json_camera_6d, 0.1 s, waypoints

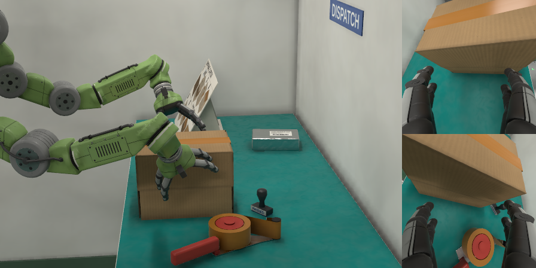R -36 113 1560, 24 46 86, 87 -49 2, 126, tips 18 -74 147, 18 74 147, -18 74 147, -18 -74 147. L -65 4 1852, 34 86 -39, -93 35 -4, 126, tips 18 74 147, 18 -75 147, -18 -74 147, -18 74 147. Base. Camera 765, -2 -95 -32
{"right": {"position": [-0.036, 0.113, 1.560], "rotation": [-0.428, -0.741, 0.518, 0.872, -0.490, 0.019], "gripper": 0.126, "thumb": [0.018, -0.074, 0.147], "index": [0.018, 0.074, 0.147], "middle": [-0.018, 0.074, 0.147], "ring": [-0.018, -0.074, 0.147]}, "left": {"position": [-0.065, 0.004, 1.852], "rotation": [-0.103, -0.374, -0.922, -0.935, 0.353, -0.039], "gripper": 0.126, "thumb": [0.018, 0.074, 0.147], "index": [0.018, -0.075, 0.147], "middle": [-0.018, -0.074, 0.147], "ring": [-0.018, 0.074, 0.147]}, "base": [0.000, 0.000, 0.000]}

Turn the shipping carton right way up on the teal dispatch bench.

{"right": {"position": [-0.039, 0.108, 1.569], "rotation": [-0.325, -0.808, 0.491, 0.913, -0.404, -0.061], "gripper": 0.126, "thumb": [0.018, -0.074, 0.147], "index": [0.018, 0.074, 0.147], "middle": [-0.018, 0.074, 0.147], "ring": [-0.018, -0.074, 0.147]}, "left": {"position": [-0.061, 0.011, 1.851], "rotation": [-0.203, -0.339, -0.919, -0.916, 0.397, 0.055], "gripper": 0.126, "thumb": [0.018, 0.074, 0.146], "index": [0.018, -0.074, 0.147], "middle": [-0.018, -0.074, 0.147], "ring": [-0.018, 0.074, 0.147]}, "base": [0.000, 0.000, 0.000]}
